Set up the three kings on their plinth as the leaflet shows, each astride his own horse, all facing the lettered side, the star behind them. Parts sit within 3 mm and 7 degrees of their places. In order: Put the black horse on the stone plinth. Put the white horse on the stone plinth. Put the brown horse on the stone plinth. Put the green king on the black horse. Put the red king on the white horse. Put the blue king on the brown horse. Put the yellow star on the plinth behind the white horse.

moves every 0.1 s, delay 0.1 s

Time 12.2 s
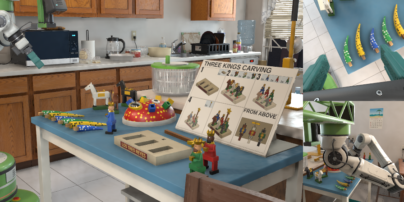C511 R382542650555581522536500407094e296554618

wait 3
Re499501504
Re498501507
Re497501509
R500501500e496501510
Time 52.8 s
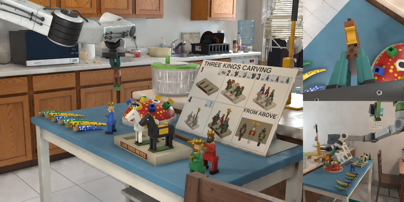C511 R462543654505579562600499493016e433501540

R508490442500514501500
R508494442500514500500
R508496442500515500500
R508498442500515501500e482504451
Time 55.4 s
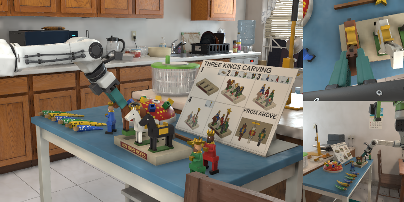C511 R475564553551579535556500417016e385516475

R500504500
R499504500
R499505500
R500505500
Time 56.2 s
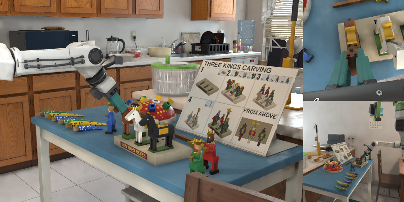C511 R476568553551578535556501417016e384518476

R500498501
R500493500
hold
R500500500
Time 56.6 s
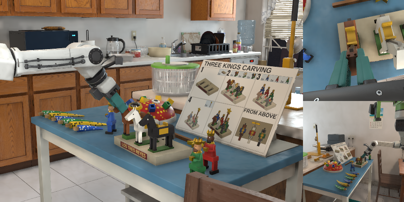C511 R476568553551579535555501417016e385518476

hold
hold
R500497500
R500494500
R499493500
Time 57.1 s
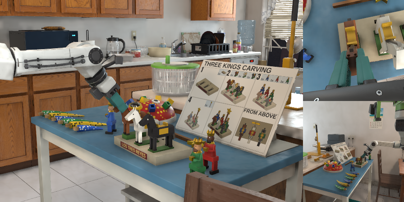C511 R476567553551579535555501417016e385518476

R499494500
hold
hold
hold
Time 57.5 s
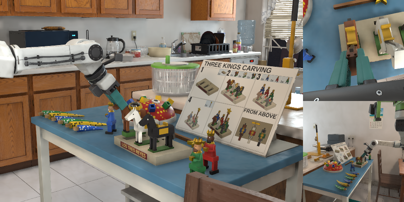C511 R475565553551579535555501417016e385517476

R500500500
R500502501499499500500
R500504501
R500505501
R499505500
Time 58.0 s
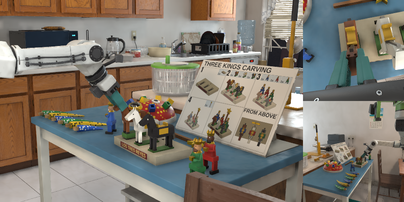C511 R476567553551579535556500417016e385517476

R499504500
R500504500
R500504501
R500504501
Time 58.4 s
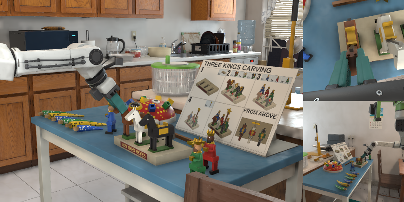C511 R475569553551579534556500417016e385518476

R500504500
R499504500
hold
hold
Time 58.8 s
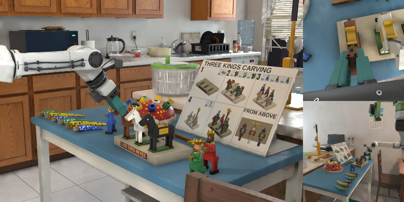C511 R475570553551579535556500417016e384519477

hold
R500501500500500501522
hold
hold
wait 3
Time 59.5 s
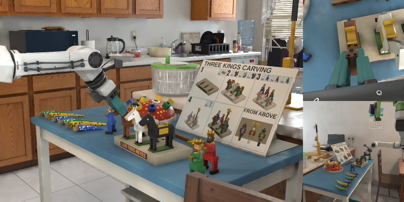C511 R475570553551579535556500417021e384519477

hold
hold
R498493499
R495482497
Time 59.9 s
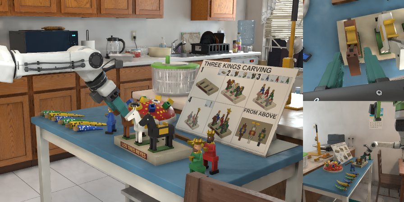C511 R475570553550579535556500417038e384518476

R495470493500501500512
R496461488500502499500
R506465478501504499500
R522480465501507499500
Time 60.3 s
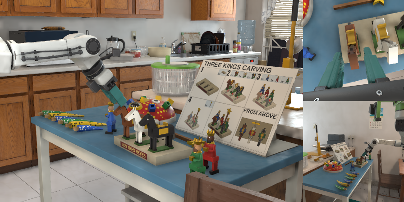C511 R474557549552578534554500416039e383512471

R534494457501509499500
R537499455501511498500
R537499454501512497500
R537499454501513497500
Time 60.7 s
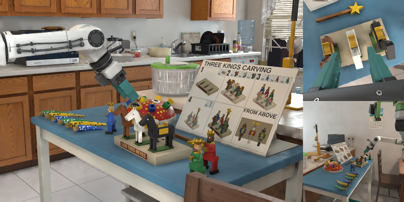C511 R486554533557577528544501410050e383510470

R537499454500513497500
R537499454500513497500
R537500454500513497500
R537501453500514497500
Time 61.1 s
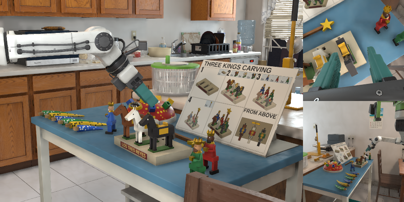C511 R501554513564575518527500404050e387509472

R536502454500513497500
R535503455500512497500
R532506460500510497500
R527509467499508498500
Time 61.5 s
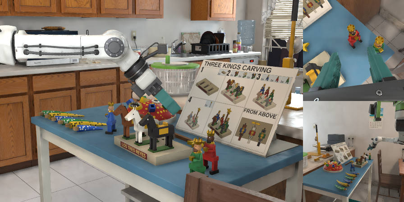C511 R516555493569572506508501400050e395506475

R520512474499506499500
R514512482499504499500
R508510489
R504504496500501499500
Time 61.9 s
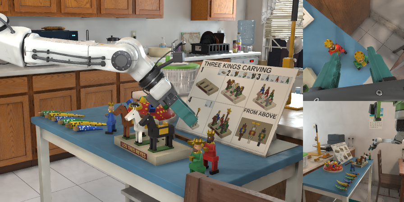C511 R526559482570571500499500400050e402506481

hold
hold
hold
R501506500
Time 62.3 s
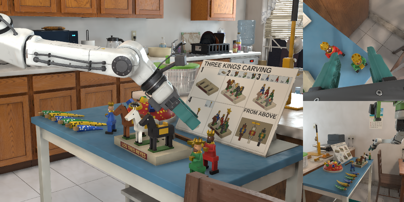C511 R527560481571571499498500400050e403506482

R503513500
R505520500
R506522499
R505522500499500500500
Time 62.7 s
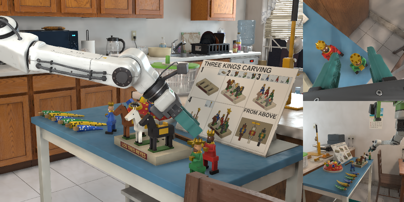C511 R528567481571571499499500400050e405508485

R504519500499500500460
R504515500500500500460
R503511500500500500460
R501505500
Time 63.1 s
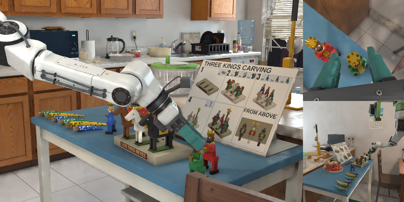C511 R530574481571571499499500400050e409511492

R500501500
R500500500500500500460
R500500500500500500465
hold
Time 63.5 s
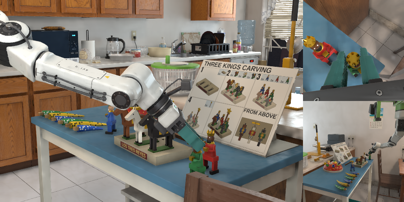C511 R530575480571571499499500400022e410511493

hold
hold
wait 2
R500486500
R500472501
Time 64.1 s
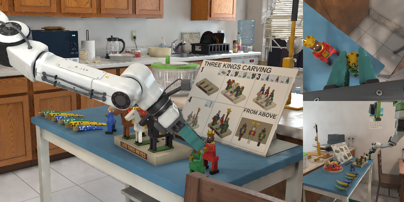C511 R530575481570571499499500400020e410511493

R499457501500499500500
R499450502
R498443503500499500500
R496441507500498500500
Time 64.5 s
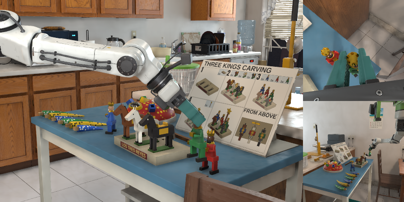C511 R530556481571571499499499400020e407505485

R491446518
R485455531501498501500
R479470544501497501500
R475483551e490498491
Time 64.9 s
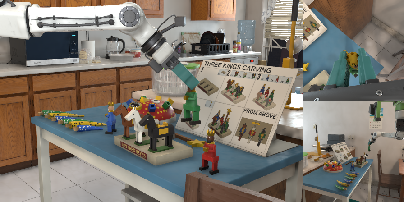C511 R526535490571571501502500400020e403494476

R474494554500498500500
R474500555500498500500
R474508553500498501500
R476515549500498501500
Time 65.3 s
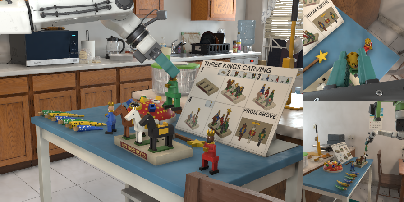C511 R515533513571571503505499400020e399495473

R483524536
R490531521501499500500
R496530510501499500500
R498523503
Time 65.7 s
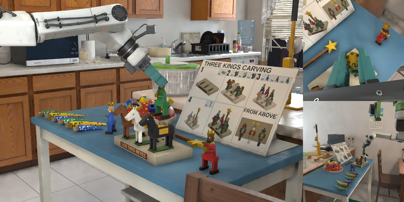C511 R508544526570571505507500400020e399501476

R499511501
hold
R500500500
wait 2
R500500500
R500502500
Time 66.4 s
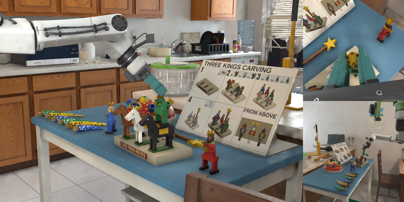C511 R508549527570571505507500400020e398505477

R500504500499500501500
R500505500
R500505500
R500505500
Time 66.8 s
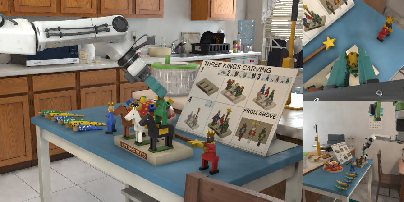C511 R508551527570572504507499400020e399505478

R500504500
R500504500
R500505500
R500505500
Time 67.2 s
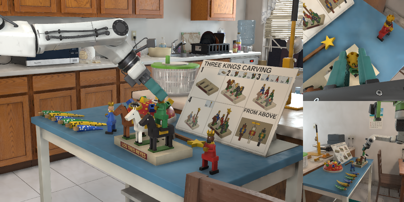C511 R509553526570572504507499400020e399506478

R499504500
R499504500
R500505500
R500505500
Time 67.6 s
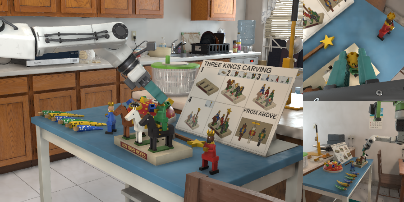C511 R508555526570572504507499400020e398507478

R500504500
R500504500
R500505500
R499505500
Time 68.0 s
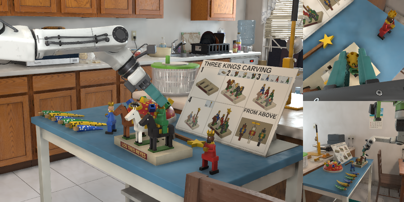C511 R509557526569572504507499400020e398508479

R499503500
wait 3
R500501500500500500522
hold
hold
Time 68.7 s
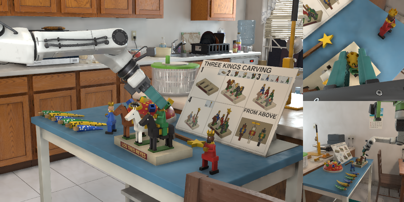C511 R508558526570571504507499400020e398509479

hold
hold
hold
R499497500
